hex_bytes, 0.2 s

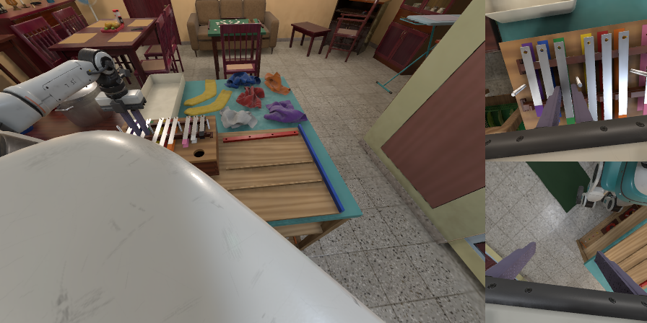R 393 90 -115, 0 100 0, -74 0 67, 128. L -405 441 500, 0 100 0, 99 0 12, 22. Base. Head 42 52. Camera 587, 0 78 62, 100 0 0

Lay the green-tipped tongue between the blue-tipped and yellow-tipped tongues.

8008008008008008000007FE7FF7BA800800800D46800800800800800
